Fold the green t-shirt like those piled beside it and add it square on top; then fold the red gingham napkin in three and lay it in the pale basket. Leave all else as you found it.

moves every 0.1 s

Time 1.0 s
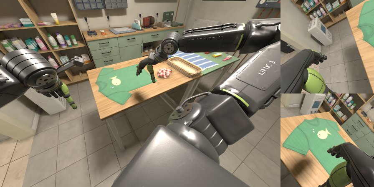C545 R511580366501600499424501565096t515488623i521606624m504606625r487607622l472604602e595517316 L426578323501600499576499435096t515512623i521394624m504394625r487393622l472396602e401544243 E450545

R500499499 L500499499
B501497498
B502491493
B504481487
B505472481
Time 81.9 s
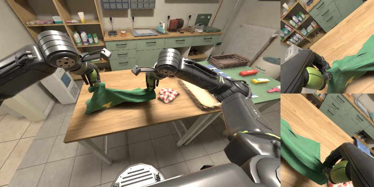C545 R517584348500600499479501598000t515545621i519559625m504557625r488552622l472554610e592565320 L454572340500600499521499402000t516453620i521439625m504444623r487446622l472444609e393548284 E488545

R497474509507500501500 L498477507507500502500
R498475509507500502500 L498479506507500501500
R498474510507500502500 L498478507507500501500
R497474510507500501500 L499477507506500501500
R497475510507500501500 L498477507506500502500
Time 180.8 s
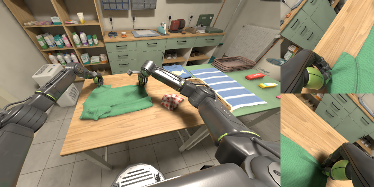C545 R505614393500600500479500598000t513542625i521552626m502551626r487547621l472549609e572578325 L429616391500600500469500405000t515452620i520440626m504444624r488446622l472444609e407571294 E488545

Lr500501500
Ri498478490 Lt504478488m501507497l500501500
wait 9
R501500499 L500499499
R501498499 L500497499
R501496499 L500494499
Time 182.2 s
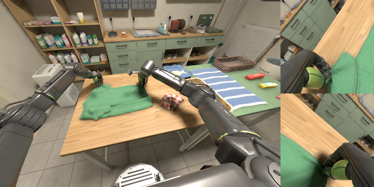C545 R506614393500600500479500598000t513543625i521552626m501551626r487547621l472549609e572578324 L429615391500600500469500405000t515451620i520440626m504444624r488447622l472445609e407571293 E488545

R501494499 L500490498500499500500
R501492498 L501487497500498500500
R500491498 L501487497500498500500i500521492
R500492498 L501488497500498500500
R500493498 L501488497501498500500
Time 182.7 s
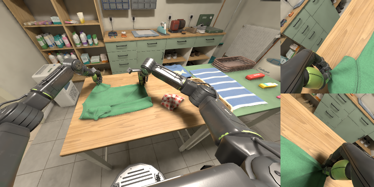C545 R506611392500600500479500598000t513543625i521552626m501551626r487547621l472549609e573576324 L429610390500600500472500404000t515452621i520440626m504444624r488447622l472445609e406569293 E488545

R501493497 L501488496501498500500i500521491r500501500e495493498
R501493497501500500500 L501488495501497500500t504477487m500508497
R501493496502500501500 L502488494502496499500
R501494496503500501500 L502489493502496499500i498521491l500501500
R501495496 L501489493502496500500
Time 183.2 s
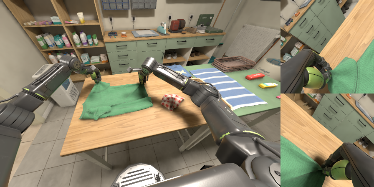C545 R506608391499600503479497598000t513543625i521552626m501551626r487547621l472549609e575576324 L430604387501600503479503402000t515451620i520440626m503445624r488448622l472446609e402567290 E488545

R501495496503500500500e504497500 L501490493503496500500
R501495496503500501500 L501491493503496499500i500522491
R501495496503500501500 L502492492503497499500
R501496496 L502493494502497500500
R501498497502500500500 L501495496502498500500
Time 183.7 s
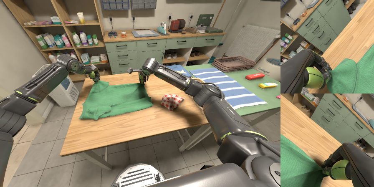C545 R506606389499600508479492598000t513543625i521552626m501551626r487547621l472549609e577575324 L430600384501600508485508401000t515451620i521440626m503445624r488448622l472446609e397567287 E488545

L501497497
R500499499
hold
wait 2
R501498498 L501496497501498500500
R501498498501500501500 L501494495501497500500
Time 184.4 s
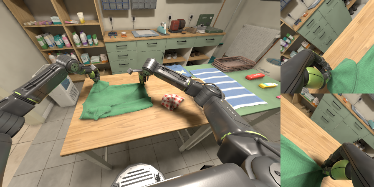C545 R506606389499600509479491597000t513543625i521552626m501551626r487547621l472549609e578576323 L431599384501600509487509401000t515451621i521440626m503445624r488448622l472446609e396567286 E488545

R501497497502500501500 L501492492502496500500
R501497496502500500500 L502491490503495500500
R501496495502500500500 L503490489503494499500
R501497494503500501500 L503490488503493499500
R501497494503500501500 L503491487503493500500
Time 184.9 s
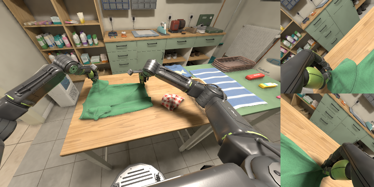C545 R507605387497599513479487597000t513543625i521551626m501551626r487547621l472549609e580576323 L432595379501599514497514401000t515451620i521440626m503445624r488448622l472446609e393567282 E488545

R502497494502500501500 L504492487503494500500
R502497494502500501500 L503493486503494500500
R501498494503500500500 L503493486503494500500
R501498494503500500500 L503494485503495500500e494497494
R502498493502500501500 L504495485502495501500
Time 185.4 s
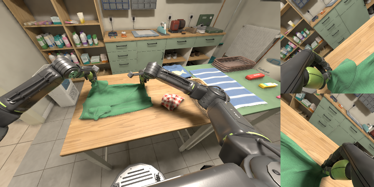C545 R507604385497598518480482596000t513543625i521551626m501551626r487547621l472549609e582577321 L433592372499598520508520402000t515451620i521440626m503445624r488448622l472446609e389566279 E488545

R502498493502500501500 L504495485502495501500
R501498493503500500500 L504495484502495500500
R502499493503500500500 L504496484502495500500
R502499493503500501500 L504496485503495500500
R501499493503500501500 L504498485503495501500
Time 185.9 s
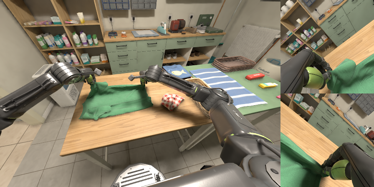C545 R508603382496597522480478595000t513543625i521551626m501551626r487547621l472549609e585579320 L435590365496597524517524404000t515451620i521440626m503445624r488448622l472446609e387567276 E488545

R501499493502500501500 L504499485503495501500
R502499493502500501500 L504501485503495501500
R502500493503500500500 L504503484503495501500
R501501493503500500500i498478490 L504504484503495501500
R501502493503500501500 L503505485503495501500
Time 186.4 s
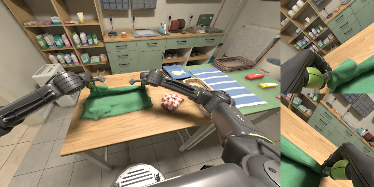C545 R509603379495596527480472594000t513543625i521551626m501551626r487547621l472549609e588580318 L436590357492595529525530408000t515451620i521441626m503445624r488448622l472446609e386569274 E488545

R502502493503500501500 L503506486503495501500
R502501493503500501500 L504506486503495501500
R502502493503500500500 L504507486503495501500
R501503493503500500500 L504507487503495501500r500501500e501504500
R501502494503500501500 L503507487503496502500
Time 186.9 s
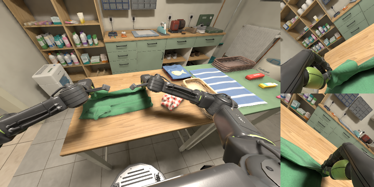C545 R509605375493594533481466592000t513543625i521551626m501551626r487547621l472549609e590583316 L438595349487593534534537414000t515451620i521441626m503445624r488448622l472446609e386573273 E488545

R501502494503500501500 L503507488503496502500
R501504494503500501500 L503509488503495501500
R501504495504500501500 L503509489503495501500
R502505495504500500500 L503511489502496502500
R501505495503500500500e504503497 L503511490502496502500
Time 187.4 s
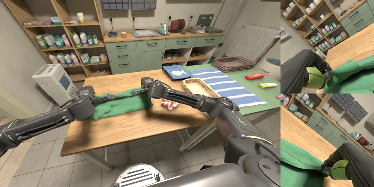C545 R510607373492592538481461590000t513543625i521550626m501551626r487547621l472549609e592586314 L439600344482591538540542419000t515451620i521441626m503445624r488449622l472446609e388577274 E488545

R501505495503500501500e504501498 L502511491503496501500
R501504496e503503497 L502509492503497501500
R500503497502500500500e500503498 L502507493502497501500
R500502498 L502505496
L501503498
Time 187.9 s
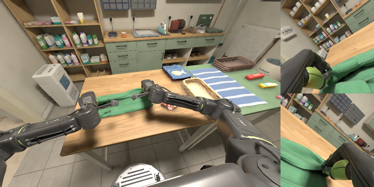C545 R510610372492590543481457588000t513543625i521550626m501550626r487547621l472549609e593587313 L440605340477588541544547423000t515451620i521441626m503445624r488449622l472446609e390581274 E488545

hold
hold
R500499499501500501500
hold
R500499499500500500500 L499498499
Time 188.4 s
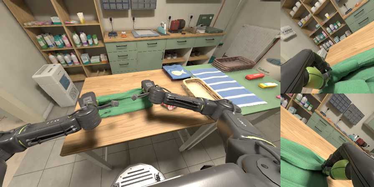C545 R510610372491590543482456588000t513543625i521550626m501550626r487547621l472549609e594587312 L440605340477589540544547423000t515451620i521441626m503445624r488449622l472446609e390581274 E488545

hold
hold
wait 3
R501499497 L500501498
R501500495 L501502496
R501500495 L501503495
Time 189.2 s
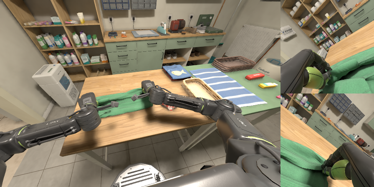C545 R510611370491590543482456588000t513543625i521550626m501550626r487547621l472549609e594587312 L440606339477588541544547423000t515451620i521441626m503445624r488449622l472446609e390582274 E488545

R501500495 L501503495
R502500495 L501503495
R502500495i498480490 L501502496i499521491
R501499496t505526488i499487494m503494496r500504501l500504501 L501500497t502486493i499516494m501504498r500497500l500498500
R500498497t503510496i499496498m502498498r500506500l500505501 L500498497t500503501i499506498m501498500r500492500l500494500
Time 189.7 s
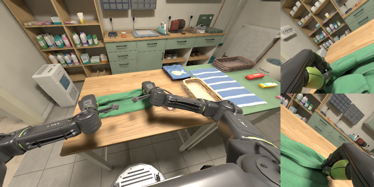C545 R511611369491590543482456588000t513544625i522551626m502551626r487548622l472550609e595587311 L440608337477588541544547423000t516451620i521441626m503445624r488448622l472446609e390583273 E488545

R500498497t502486500i499513500m502513500r500515501l500517501 L500498497t499519504i500495500m501491501r500491499l500491500
R500498497t501494500i498505500m502504500r500506500l501506500 L500498497t500518504i500498499m501494501r500492500l500492500
R501497497t502482499i498517499m502513499r500513500l500513500 L501497497t500523502i500489499m500489500r500491500l500488500
Rt501494500i500504500m500503500r500504499l501503499 Lt500508501i500496500m500496500r500494500l500494500
R500497498t500487500i500512500m500513500r500510499l500512499 L501497498t500509500i500491500m500491500r500490500l500490500
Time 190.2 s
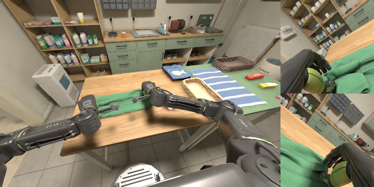C545 R511610368491590543482456588020t515529624i521566626m504563625r487563622l472565610e595587311 L440607336477589540544547423026t515475624i521433625m504433625r488435621l472431609e390583273 E488545

R500497497t500496500i500503500m500505500r500506500l500506499 L501497497t500502500i500496500m500496500r500494500l500496500e500496502
R500497497t500495500i500504500m500505500r500506500l500506500
R501498497 L500498497
R501498497m500501500 L500498497
R500497497 L500497497
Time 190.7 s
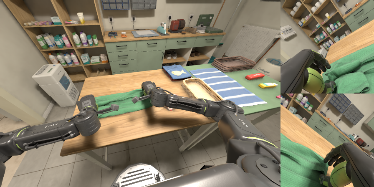C545 R511609366491590543482456588031t515524624i521570626m504570626r487570621l472573609e595587311 L441606335477588541544547423032t515477624i521429625m504429625r488429621l472427609e389582273 E488545

R501495496499500500500 L501495496499501500500
R501492494498500499500 L501493494497502499500
R502489492496500499500 L501491492495503497500
R502487490495500499500 L500488491494505497500
R504484490494500499500 L499486492493506497500
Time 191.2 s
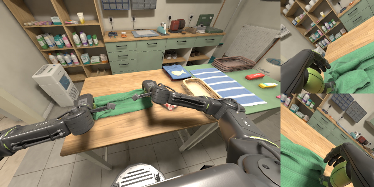C545 R512604362492593537481462591032t515523624i521570626m504570625r487570621l472573609e595585312 L441602331483592534540538417032t515477624i521429625m504429625r488429621l472427609e387579272 E488545

R504483490493500499500t500498500i500502500m500502500r500502500l500502500 L499485495493507496500t500502500i500499500m500499500r500499500l500498500
R504483492493500498500 L497485497493508496500
R505484492493500498500 L495485499492509497500m500499500r500499500
R506484493494500499500 L492485499492510498500
R507485493494500499500t500498500i500502500m500502500r500502500l500502500 L490485498493510498500t500502500i500498500m500498500r500498500l500498500
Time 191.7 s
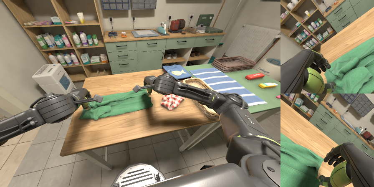C545 R515596358495597525480475595036t515521624i521572626m504572626r487572621l472575609e596579315 L439594330493597522527523407035t515479624i521428625m504428625r487428621l472425609e381572266 E488545

R507485494493500498500 L489485498493510498500
R508484495493500498500l500501500e502485504 L488485498493510498500t500501500
R509485496493500499500 L486486498493511499500
R510486496493500499500t500497500i500503500m500503500r500503500l500503500 L484486498493511499500t500503500i500497500m500497500r500497500l500497500
R511486497493500499500 L483486497493512499500
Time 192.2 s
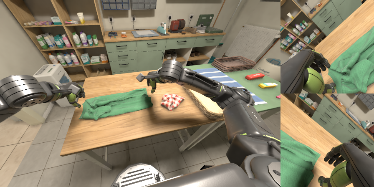C545 R519589355497599513479487597040t515519624i521574626m504575626r487575621l472577609e597572316 L432587329499599511510511401039t515480624i521426625m504426625r487425621l472423609e375565256 E488545

R511487498493500498500 L482486497494512500500
R511488499494501498500 L482487497495512500500m500499500r500499500
R510489500495501499500 L483489498496511500500
R508491501496500499500 L486491498497509500500
R506494500497500499500 L490493498497506500500
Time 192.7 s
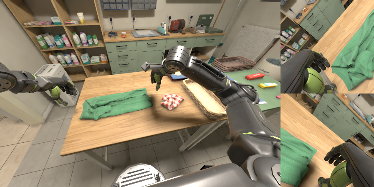C545 R525584355500600501480499598044t515517624i521576626m504577626r487577621l472579609e598568317 L422581328501600501487501401044t515483624i521424625m504423625r487423621l472421609e372561249 E488545

R503497500498500500500 L495496499
L499498499500501501500
R501499499
hold
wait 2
L501500500
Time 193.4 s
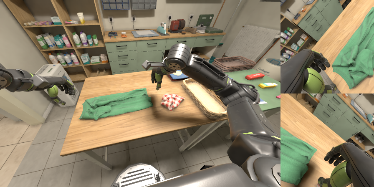C545 R526583355500600500480500598044t515517624i521576626m504577626r487577621l472579609e598568316 L421580328500600500486500401044t515483624i521424625m504423625r487423621l472421609e372560248 E488545

hold
L501500499
hold
hold
hold
E506500
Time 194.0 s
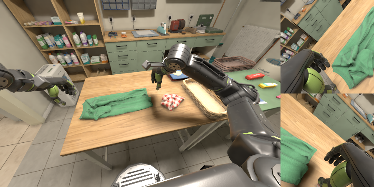C545 R526583355500600500480500598044t515517624i521576626m504577626r487577621l472579609e598568316 L421581328500600500486500401044t515483624i521424625m504423625r487423621l472421609e372561249 E488545

E525502
E554503
E586505
E615507
E637509
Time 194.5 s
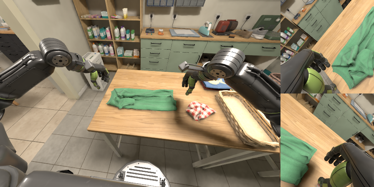C546 R562583342500600500512500599044t515517624i521576626m504577626r487577621l472579609e619568282 L455581349500600500455500411044t515483624i521424625m504423625r487423621l472421609e383560289 E507546

E651509
E655509
E650509
E635508
E612507
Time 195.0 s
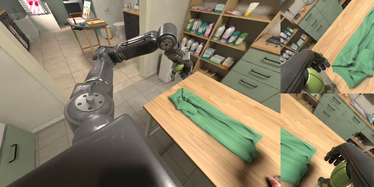C549 R623582258500600500584500554044t515517624i521576626m504577626r487577621l472579609e614567176 L561580345500600500402500478044t515483624i521424625m504423625r487423621l472421609e469559363 E557549

E582505
E548503
hold
hold
hold
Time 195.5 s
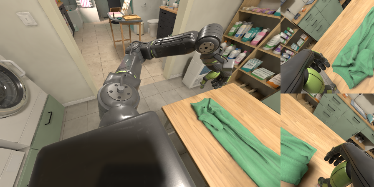C550 R625582231500600500594500534044t515517624i521576626m504577626r487577621l472579609e597567153 L584580330500600500400500500044t515483624i521424625m504423625r487423621l472421609e498559367 E570550

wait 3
E499500
E485500
E459500
E425500
E394500
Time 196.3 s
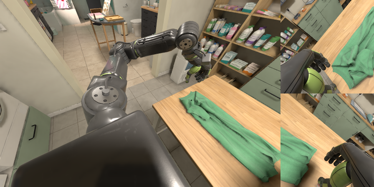C550 R624582255500600500585500552044t515517624i521576626m504577626r487577621l472579609e612567174 L563580344500600500402500480044t515483624i521424625m504423625r487423621l472421609e472559364 E558550

E370500
E355500
E353500
E361500
E381500
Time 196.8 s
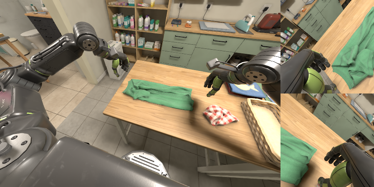C550 R577582333500600500525500597044t515517624i521576626m504577626r487577621l472579609e625567266 L471580355500600500443500418044t515483624i521424625m504423625r487423621l472421609e392559306 E514550

E410500
E445500
hold
hold
hold
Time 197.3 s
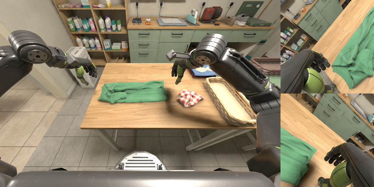C550 R550582348500600500500500600044t515517624i521576626m504577626r487577621l472579609e613567296 L442580344500600500466500406044t515483624i521424625m504423625r487423621l472421609e378559276 E500550

hold
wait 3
B499505498
B496514493
B494525488
B491535483
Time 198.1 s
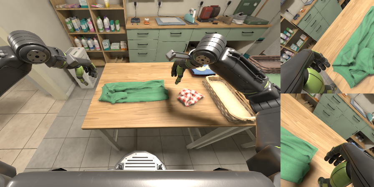C550 R549582348499600500500500600044t515517624i521576626m504577626r487577621l472579609e611566296 L442579343499600500466500406044t515483624i521424625m504423625r487423621l472421609e376559275 E500550

B489544479
B488551475
B487556473
B486559471
B485561470
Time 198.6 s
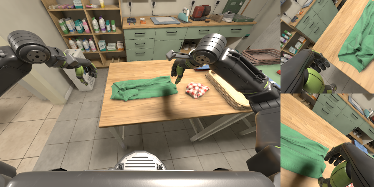C550 R550582349500600500500500600044t515517624i521576626m504577626r487577621l472579609e613567296 L442580344500600500466500406044t515483624i521424625m504423625r487423621l472421609e378559276 E500550

B485561471
B486559472
B487555473
L502499500 B489549476
B490541480
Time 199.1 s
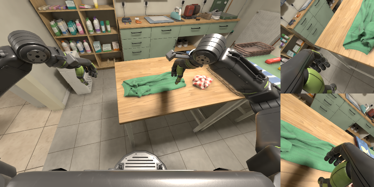C550 R550582349500600500500500600044t515517624i521576626m504577626r487577621l472579609e614567296 L443580344500600500466500406044t515483624i521424625m504423625r487423621l472421609e379559277 E500550

B492532484
B494523488
B497513494
B499506496
B499507491
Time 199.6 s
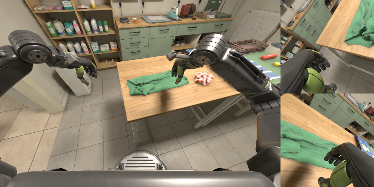C550 R550582349500600500500500600044t515517624i521576626m504577626r487577621l472579609e614567296 L443580344500600500466500406044t515483624i521424625m504423625r487423621l472421609e379559277 E500550

B499515480
B499526468
B499535457
B498543448
B499549440
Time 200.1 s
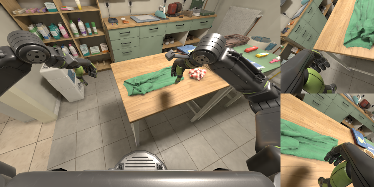C550 R549582349500600500500500600044t515517624i521576626m504577626r487577621l472579609e611566294 L442579344500600500466500406044t515483624i521424625m504423625r487423621l472421609e375559278 E500550

B499554434
B500557429
B500559425
B500561423
B500561424
